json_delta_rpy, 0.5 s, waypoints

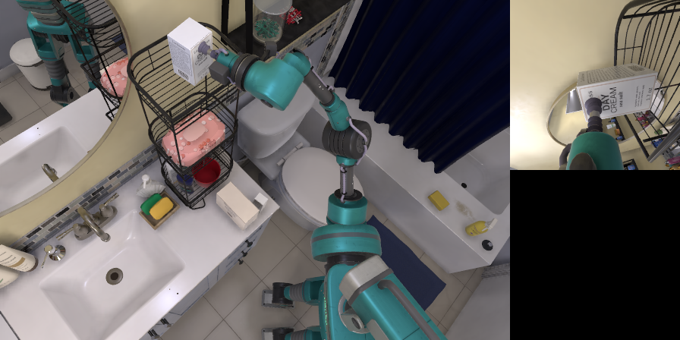R 425 -473 740, 79 -59 -16, -19 1 -98, 0. Camera 373 32 1288, -10 -40 -91, -99 -1 11

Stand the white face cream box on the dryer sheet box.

{"arm": {"position": {"x": -16.3, "y": 17.9, "z": 27.7}, "rotation": {"roll": -0.3, "pitch": -0.1, "yaw": 6.1}}}
